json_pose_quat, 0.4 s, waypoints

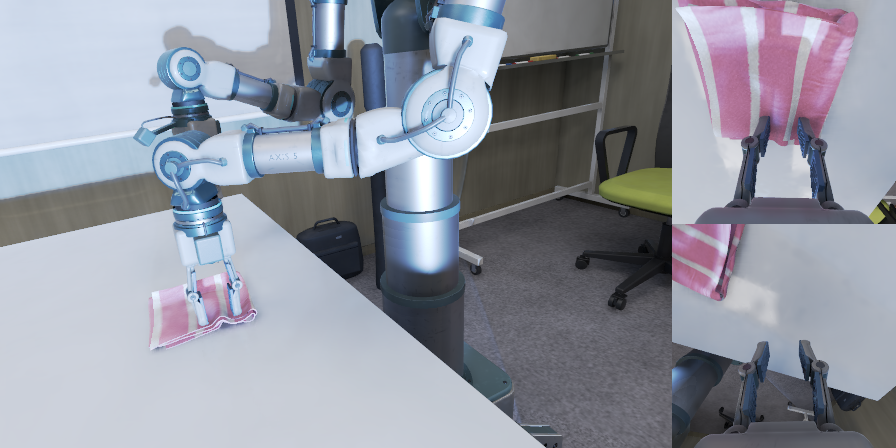R 341 -206 131, 1 0 -100, 42 -91 1, 39. L 389 37 19, 2 0 -100, -100 0 -2, 35. Base. Camera 435 599 334, -37 -86 -36, -90 43 -10
{"right": {"position": [0.341, -0.206, 0.131], "rotation": [0.003, 0.976, 0.216, 0.006], "gripper": 0.039}, "left": {"position": [0.389, 0.037, 0.019], "rotation": [0.009, -0.706, 0.708, -0.009], "gripper": 0.035}, "base": [0.000, 0.000, 0.000]}

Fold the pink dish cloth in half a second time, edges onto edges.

{"right": {"position": [0.346, -0.201, 0.127], "rotation": [0.002, 0.970, 0.241, 0.006], "gripper": 0.036}, "left": {"position": [0.388, 0.037, 0.019]}}
